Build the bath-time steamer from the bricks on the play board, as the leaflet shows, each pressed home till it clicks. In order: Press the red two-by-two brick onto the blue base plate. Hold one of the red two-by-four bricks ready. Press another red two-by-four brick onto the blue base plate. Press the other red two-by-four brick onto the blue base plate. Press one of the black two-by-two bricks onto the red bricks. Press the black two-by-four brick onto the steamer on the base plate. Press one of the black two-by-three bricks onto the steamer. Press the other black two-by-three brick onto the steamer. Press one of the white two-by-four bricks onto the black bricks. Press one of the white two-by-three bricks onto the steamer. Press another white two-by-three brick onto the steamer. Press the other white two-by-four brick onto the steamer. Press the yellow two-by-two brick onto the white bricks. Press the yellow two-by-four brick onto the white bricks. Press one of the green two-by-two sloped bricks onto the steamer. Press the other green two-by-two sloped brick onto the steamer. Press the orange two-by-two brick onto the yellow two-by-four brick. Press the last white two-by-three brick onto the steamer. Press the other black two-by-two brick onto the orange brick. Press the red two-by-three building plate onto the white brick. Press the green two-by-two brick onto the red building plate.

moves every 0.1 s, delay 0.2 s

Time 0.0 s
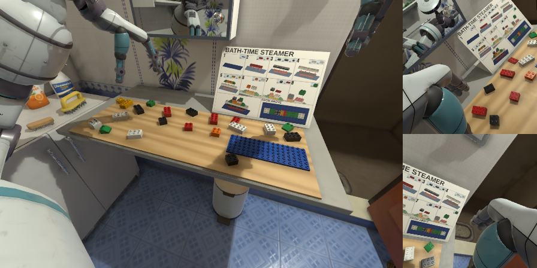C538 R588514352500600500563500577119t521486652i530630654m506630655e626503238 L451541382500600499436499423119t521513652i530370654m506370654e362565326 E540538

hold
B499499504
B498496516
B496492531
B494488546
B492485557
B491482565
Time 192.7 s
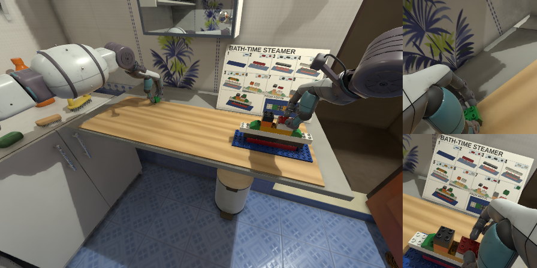C538 R568569353470595511532499595013t525534634i526579636m509556579e659521242 L442588438502600504459504409025t522466653i534421655m509421654e373544314 E511538

hold
R500515501499500500500
hold
hold
hold
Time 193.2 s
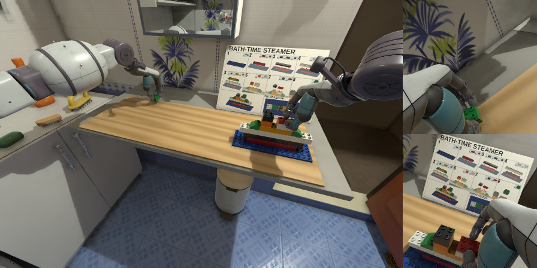C538 R568569353470595511532499595014t525534633i527579635m509556579e660521242 L442586438502600504459504409025t522466653i534421655m509420654e373543315 E511538

L501503503
L502503504
hold
L501502502
hold
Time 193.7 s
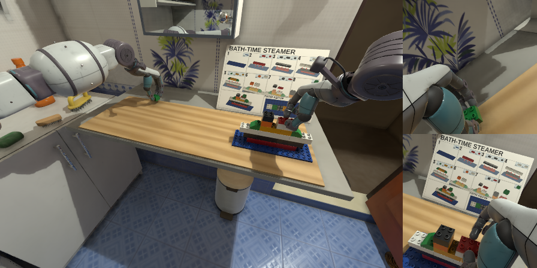C538 R568569353470595511532499595014t525534633i527579635m509556579e660521242 L442586438502600504459504409025t522466653i534421655m509420654e373543315 E511538

hold
R500508501t500514495i502485494 L507499498
R500502501t500503499i500496499 L516495492500499500500
R500501501t500499500i500501500e499497501 L530491483
R500500500e499495500 L540488474500499500500
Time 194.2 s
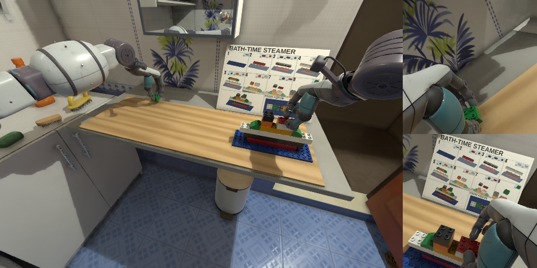C538 R568569353470595510532500595014t525533634i526579636m509556579e660521241 L445585436502600504459504409025t522466653i534421655m509420654e373543314 E511538

R500500500t500499500i500502500e500496499 L548486468500499500500
R500498500t500498500i500502500e500499500 L551485466t503466488e505491504
R500491500t500496500i499505500m500500501 L552484465499499500500e510489507
R501484501t500493501i499508500m500499507 L552483465499499500500e513489509
R506479504500500498500t499491503i498510500 L552483465499499500500e516490511
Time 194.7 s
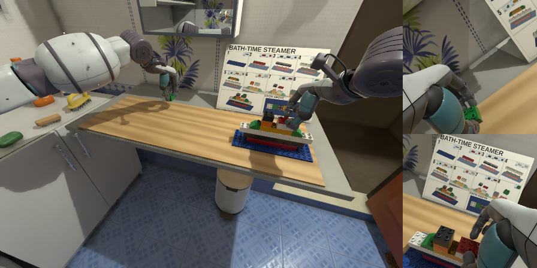C538 R567567353470595510532500595018t525530634i526582636m509556579e659519241 L470578420502600504461505408025t521466653i534421655m509420654e375539316 E511538

R514479509499500497500t497492505i498509502m500500507 L552483465499499500500e518491512
R528477519497500494500t499496503m500500507 L553482466500499500500e521490513
R540477527496500491500t499500500i499503502m500500506 L553483466500499500500e526489515
R547478532496500489500m500499504 L552483466499499500500e530487516
R550479534496500488500t500501499m500500502 L552483465499499500500e532487516
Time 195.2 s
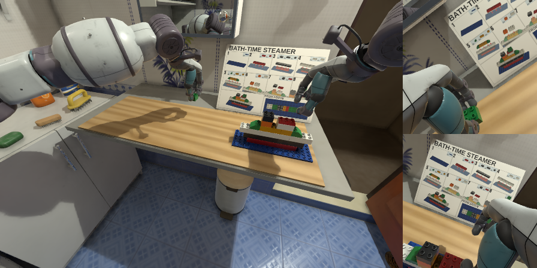C538 R579555360478597507532500595033t523521638i524594638m509555591e657514243 L498568401502600505463505407025t521466653i534421655m508420654e385534322 E511538

R549480533496500488500 L552484465499499500500e535487516
R544481530497500488500 L552485466499499500500e537485515
R533484522498500491500 L552485466500499500500
R521489513499501494500 L552486465500499500500
R509494506 L553489464e544487512
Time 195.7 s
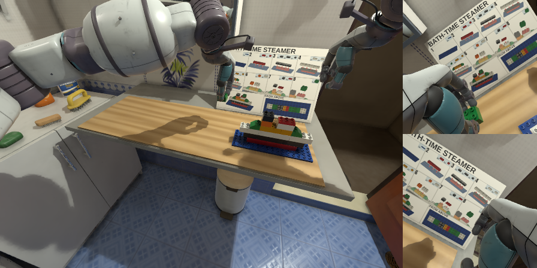C538 R603545376497600500532501595032t524522637i524595638m509555592e652507250 L526559382502600504466504406025t521466653i534421655m508420654e404526330 E511538

R503498502501500498500 L553491465499499500500e546485510
L552494465e549489509
L552498466500499500500e549491507
L550501467500499500500e550493505
L545501470500499500500e547492502
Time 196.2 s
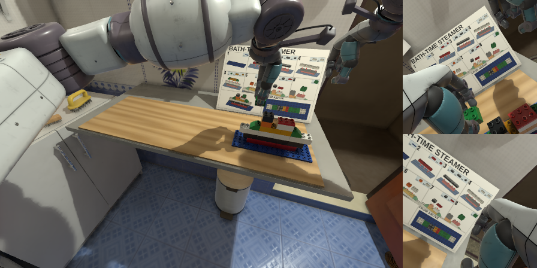C538 R606544378500600500532500595032t524522637i524595638m509555592e651507251 L555555363502600503468503405025t521466653i534421655m508420654e430520336 E511538

Re500500500 L532502478500499500500
L520501486
L508504494
hold
L500500500
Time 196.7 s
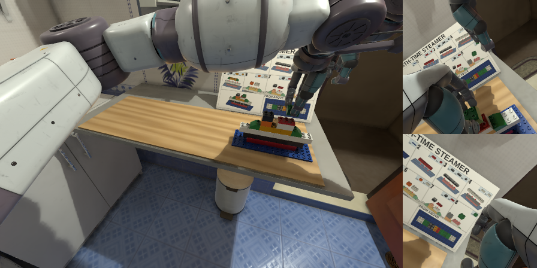C538 R606543377500600500532500595032t524522637i524595638m509555592e651507251 L570556353501600503469503405025t521466653i534421655m508420654e446518337 E511538

hold
hold
hold
L499499500
L499499499i497519494
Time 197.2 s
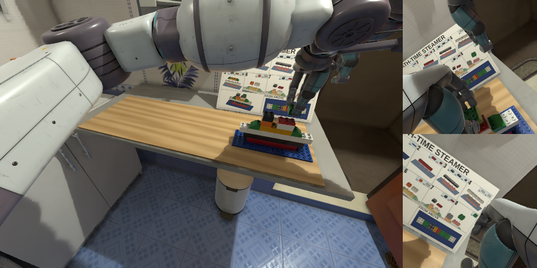C538 R606543378500600500532500595032t524522637i524595638m509555592e651507251 L570556353501600503469503405025t521466653i534421655m508420654e446518337 E511538

hold
L500500499
hold
hold
L500504500500499500500
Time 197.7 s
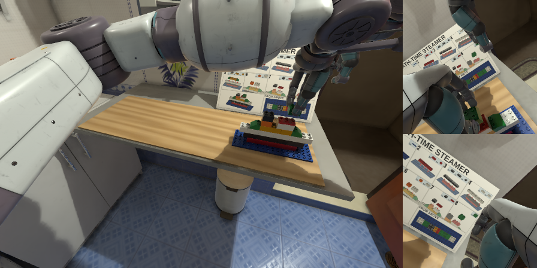C538 R606543378500600500532500595032t524522637i524595638m509555592e651507251 L570556352501600503469503405025t521466653i534421655m508420654e446518337 E511538

L500508499499499501500e501500500
L500511499e500500500
L500511500e499504501
Re500502501 L500511500
L500508500
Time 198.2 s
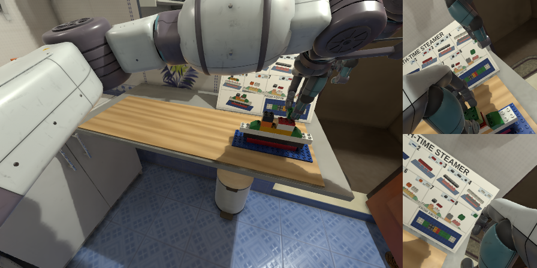C538 R606543377500600500532500595032t524522637i524595638m509555592e651506251 L570559352501600502469503405025t521466653i534421655m508420654e446518337 E511538

L498502501
L496504501
L500502502
L503503501
L502503502
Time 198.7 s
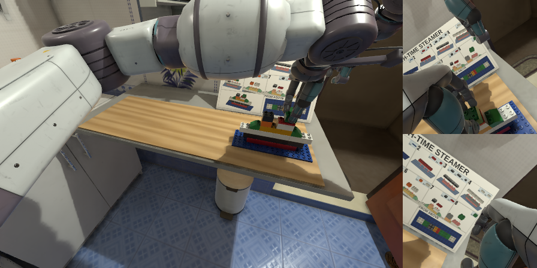C538 R606543378500600500532500595032t524522637i524595638m509555592e652507251 L570562352501600503469503405025t521466653i534421655m508421654e446520337 E511538

R500500500 L499502502
L499505501
L500509500
L500513500
L501515500
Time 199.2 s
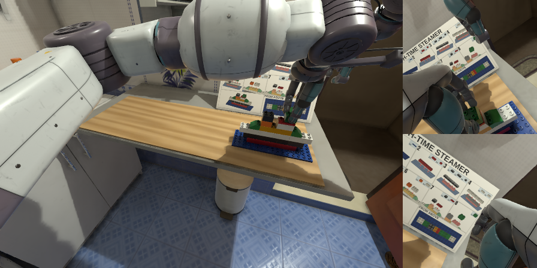C538 R606543378500600500532500595032t524522637i524595638m509555592e652507251 L570562353501600503470503405025t521466653i534421655m508421654e446521337 E511538

L500514500
hold
hold
L500508501t502482495i498509497m500509497
L500503501t500499500i500500501m500501500
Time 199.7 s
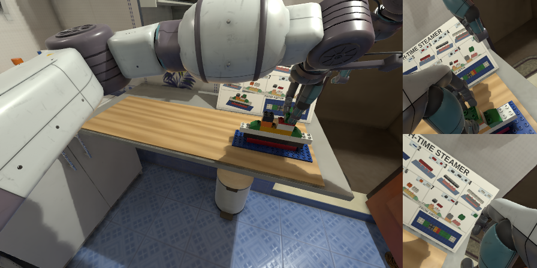C538 R606543378500600500532500595032t524522637i524595638m509555592e652507252 L570563353501600503470503405025t521466653i534421655m508421654e446521338 E511538

L500501500t500501500i500499500m500499500
L500501500
L500500500i500499500m500499500
L500498500t500500499i500499500m500499500
L500490500t500504500i500495500m500495500
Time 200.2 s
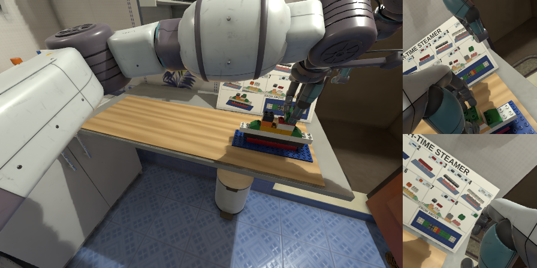C538 R606543378500600500532500595032t524522637i524595638m509555592e651507251 L570562352501600502469502405030t521469653i534419655m509418654e446521337 E511538

L499482500t500508500i500490499m500491500
L494480501t500510500i500489499m500489500
L486483502t500509500i499489499m500489500
L472486504t501509500i499490500m500490500e474493498
L460489506t501509500i500490500m500490500e462495497
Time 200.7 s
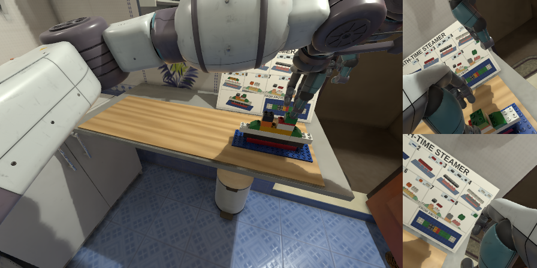C538 R606543378500600500532500595032t524522637i524595638m509555592e651507251 L567555353501600502469503405052t521479653i534406654m509406654e444518337 E511538

L453492508m500494500e453497496
L450494508i500497500
L449494508
L450495508
L453497507e455503488
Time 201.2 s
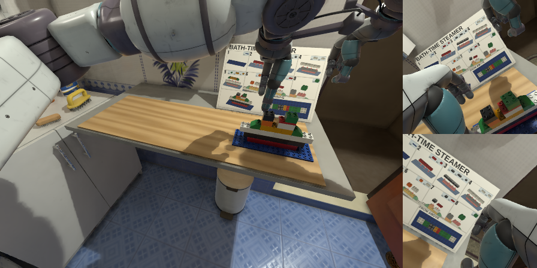C538 R606543377500600500532500595032t524522637i524595638m509555592e651507251 L542550356501600503469503405070t522487653i534397654m509397654e419517333 E511538

L457498507e460500487
L468497505e472502490
L480499503e484503494
L492500502
L498500501
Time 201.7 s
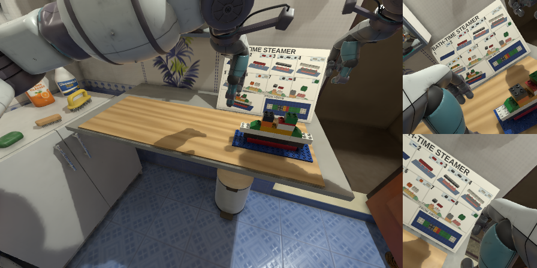C538 R606543378500600500532500595032t524522637i524595638m509555592e652507251 L523549360501600502469503405070t522487653i534397654m509397654e401520328 E511538

hold
hold
hold
hold
hold
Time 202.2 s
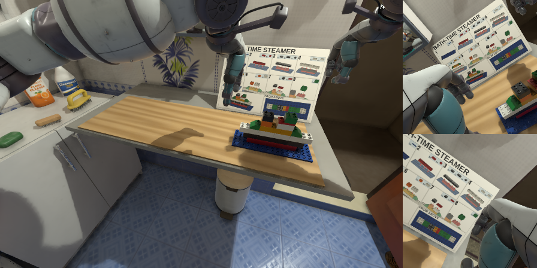C538 R606543378500600500532500595032t524522637i524595638m509555592e651507251 L522549360501600502469502405070t522487653i534397654m509397654e400520328 E511538

hold
hold
hold
hold
hold
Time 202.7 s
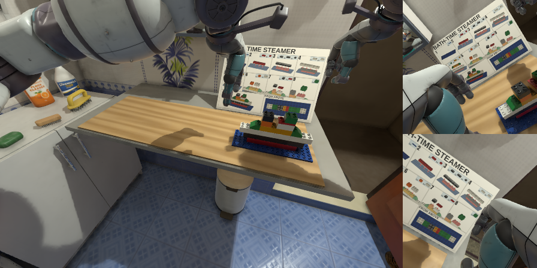C538 R606543378500600500532500595032t524522637i524595638m509555592e651507251 L522549360501600502469502405070t522487653i534397654m509397654e400520328 E511538

hold
hold
hold
hold
hold
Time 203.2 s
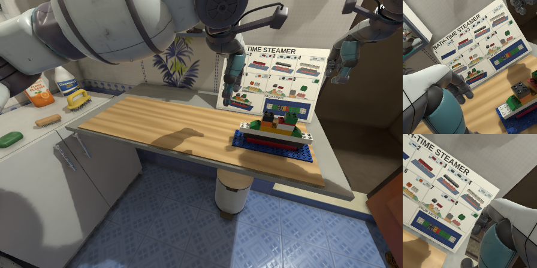C538 R606543378500600500532500595032t524522637i524595638m509555592e651507251 L522549360501600502469502405070t522487653i534397654m509397654e400520328 E511538

hold
hold
hold
hold
hold
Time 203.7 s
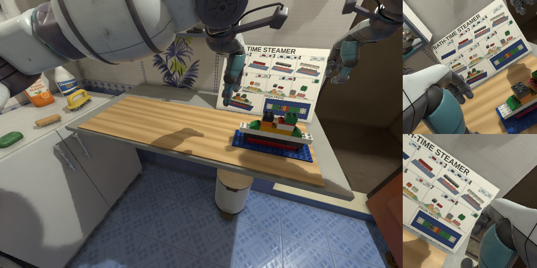C538 R606543378500600500532500595032t524522637i524595638m509555592e651507251 L522549360501600502469502405070t522487653i534397654m509397654e400520328 E511538

done
